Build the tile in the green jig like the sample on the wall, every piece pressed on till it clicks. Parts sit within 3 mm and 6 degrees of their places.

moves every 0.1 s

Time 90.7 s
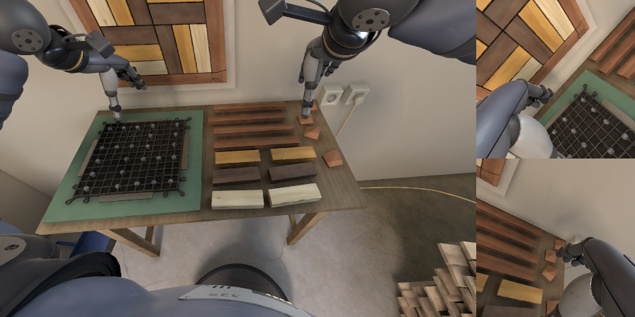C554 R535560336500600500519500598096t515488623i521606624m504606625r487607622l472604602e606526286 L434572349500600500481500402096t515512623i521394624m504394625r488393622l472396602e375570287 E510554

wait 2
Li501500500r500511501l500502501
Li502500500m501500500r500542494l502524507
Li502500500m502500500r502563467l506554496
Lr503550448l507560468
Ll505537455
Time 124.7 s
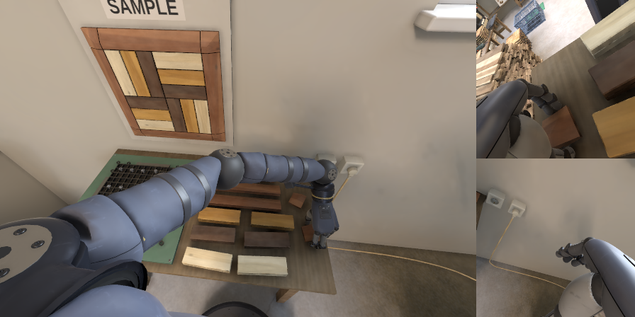C547 R615565267500600500542500591096t515488623i521606624m504606625r487607622l472604602e626550174 L560658314500600502496498600055t515488624i524418625m506418625r490460566l478461560e492584321 E524547

Lt500491500i500508500m500508500
L500505501t500488500i500512500m500512500
Lt500488500i500512500m500512500
Lt499500500i500505500m500501500
Lt500495499i499499499m500502499r500499499l501500499
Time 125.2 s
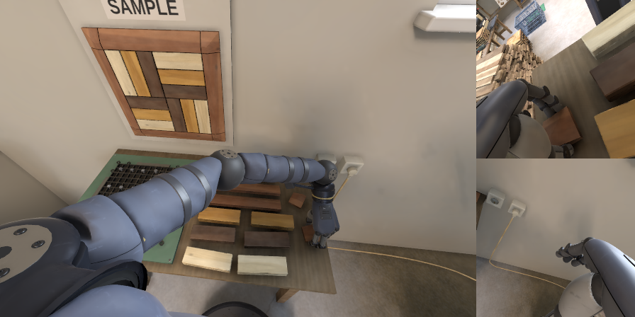C547 R615565267500600500542500591096t515488623i521606624m504606625r487607622l472604602e626550175 L561658313500600501496499600045t515484625i524424626m507424626r490460566l478461560e492584321 E524547

Lt501491499i499500499r500500497l501500497
Lm499503499
Li499504500m500505500r500500497l501500497
L499504502t501494499r500500497l501499497
hold
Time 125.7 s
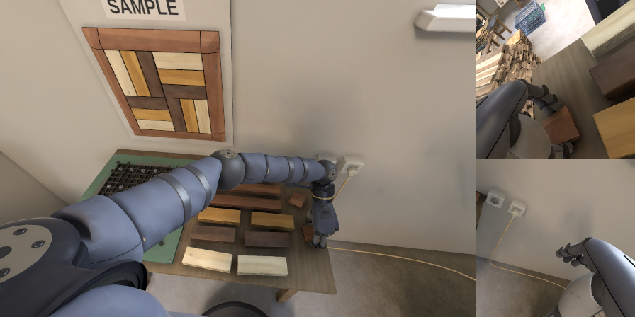C547 R615565267500600500542500591096t515488623i521606624m504606625r487607622l472604602e626550174 L561658314500600502496498600045t515482625i524422625m506422625r490460561l479461555e492584321 E524547

Lr500500497l500499498
L499498503
L499487503
L496477503501497500500t500493499i500503500r500499499l500499499
L491473505500493500500
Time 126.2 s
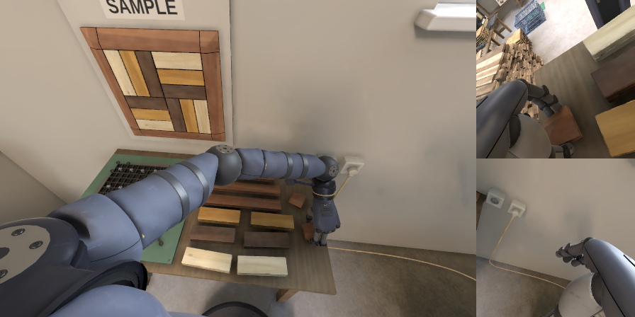C547 R615565267500600500542500591096t515488623i521606624m504606625r487607622l472604602e626550174 L559653314500600503494497600045t516483624i524422625m507423626r490460559l479460553e489582323 E524547

L484478509500488500500
L479488513500484500500r500499499e463492519
L476496516500482500500e460496516
L475499516500481500500e460498513
L475500515499481500500e460499510
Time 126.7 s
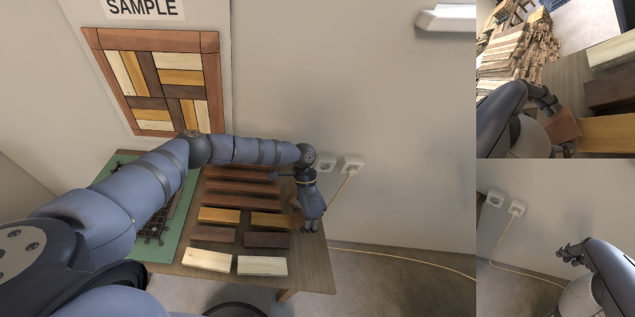C547 R615565267500600500542500591096t515488623i521606624m504606625r487607622l472604602e626550174 L549647321499600503466497594045t515483624i524422626m507423626r490458558l479459553e470579333 E524547

L476500515499481500500e461498508
L476501515500481500500
L476500516500481500500
L475500516500481500500
L475500515500481500500
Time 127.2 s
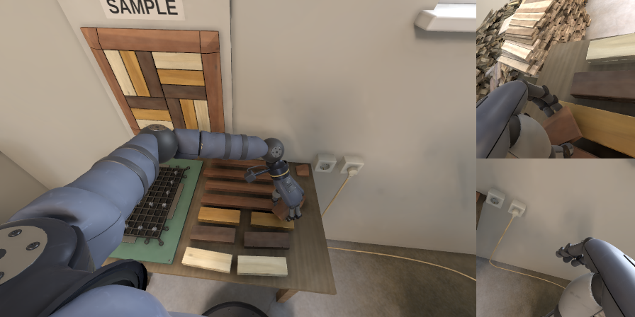C547 R615565267500600500542500591096t515488623i521606624m504606625r487607622l472604602e626550174 L536647330498600502435497576045t515483624i524422626m507423626r490458558l479459553e449577336 E524547

L476500515500482500500
L476500515500482500500e468493498
L476500515500481500500e468491497
L476500516500481500500
L475500516500481500500
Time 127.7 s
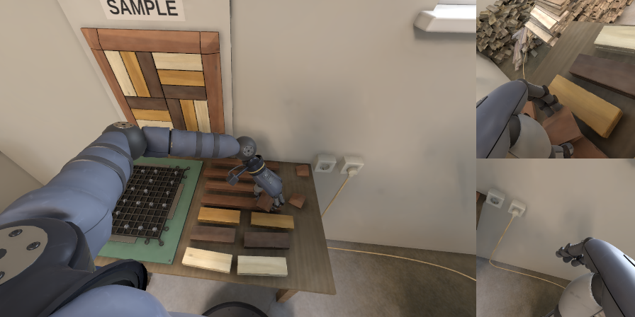C547 R615566267500600500542500591096t515488623i521606624m504606625r487607622l472604602e626550174 L523648338498600501413497549045t515483624i524422626m507423626r490458558l479459553e432575335 E524547

L475500515500481500500
L476500515500481500500
L476500515500482500500
L476500515500482500500
L476500515500481500500e478489493
